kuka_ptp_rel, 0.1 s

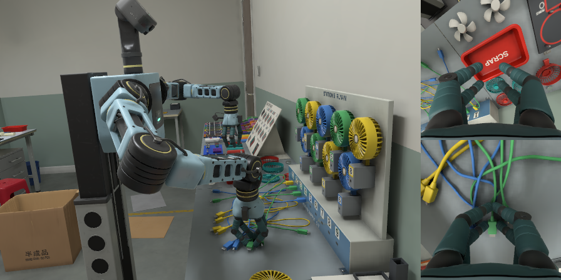R joints 42 66 -71 116 65 -69 67, 384 -239 817, 4 12 -99, 95 -30 0, 0, tips 19 -2 131, 19 7 132, -19 16 130, -19 -10 130. L joints 63 82 -67 125 84 -88 -76, 377 320 964, 0 0 -100, 48 88 0, 26, tips 18 21 131, 19 -21 131, -19 -21 131, -19 21 131. Torso joints 728. Base. Camera 304 -1063 1288, -2 98 -22, 100 0 -7

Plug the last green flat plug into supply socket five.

R: PTP_REL {A1 -0.12, A2 0.82, A3 0.13, A4 0.21, A5 0.39, A6 0.34, A7 -0.53}
R: GRIP(0.2)
